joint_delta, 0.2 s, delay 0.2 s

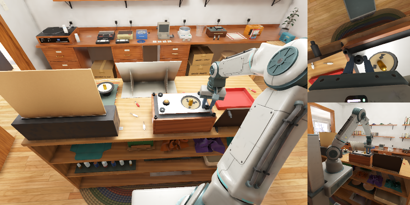R joints 47 31 36 104 -23 52 -167, 520 -162 174, 1 0 -100, 23 97 0, 29. Torso joints 601. Base. Head -3 45. Camera -5 147 736, 71 -4 -70, -5 -100 0

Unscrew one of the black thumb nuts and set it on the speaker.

R477472468498537515641472 B500500500
